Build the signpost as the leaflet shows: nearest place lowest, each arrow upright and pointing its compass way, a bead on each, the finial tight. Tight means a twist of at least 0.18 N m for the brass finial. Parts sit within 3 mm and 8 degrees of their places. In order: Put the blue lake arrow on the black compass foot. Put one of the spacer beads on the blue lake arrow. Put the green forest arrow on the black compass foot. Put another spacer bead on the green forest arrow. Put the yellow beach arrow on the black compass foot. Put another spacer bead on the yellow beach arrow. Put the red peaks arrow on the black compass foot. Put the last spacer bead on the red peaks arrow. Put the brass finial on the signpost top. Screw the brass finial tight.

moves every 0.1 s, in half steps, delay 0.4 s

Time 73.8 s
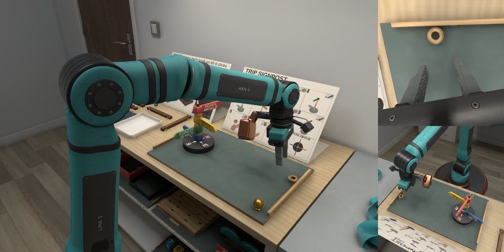C528 R579641437510599492440500420043

hold
hold
hold
hold
R499498501
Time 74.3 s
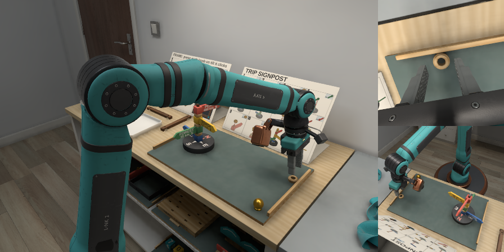C528 R584644433510599491433500426043

hold
R499498501
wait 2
R497520500
R497542503
R497558503
R499552501
R499532499
hold
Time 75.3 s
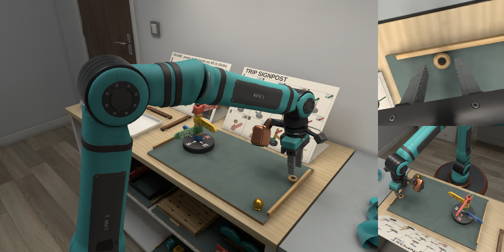C528 R584646434510599491433500426043

R499500499
hold
hold
R497498500500500500478
hold
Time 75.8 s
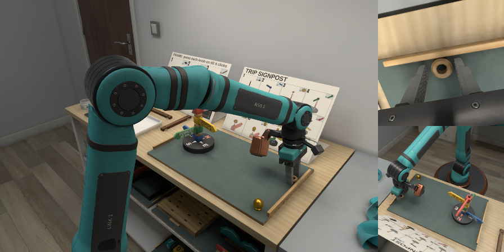C528 R584654434510599491433500426043

hold
hold
R499484499
R497460500
R481432512501496499500
R451414534501488499500
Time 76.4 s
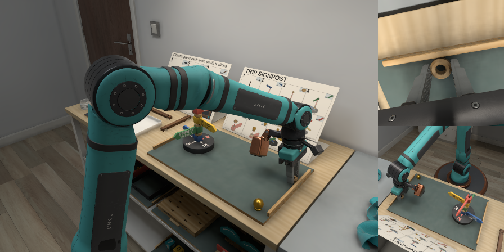C528 R584655434510599491433500426031

R420406556500482500500
R399404572500478500500
R392404577500476500500
R389404580500476500500
R389404580500474500500
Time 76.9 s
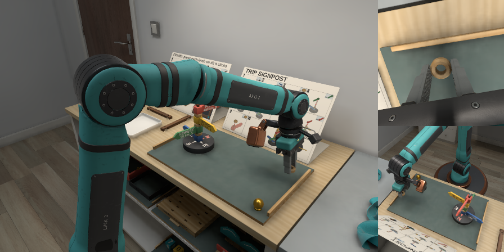C528 R578641439511599492437500422031

R389404580500474503500
R389404580500474503500
R389404580500476503500
R385410581501476501500
R382418584501474501500
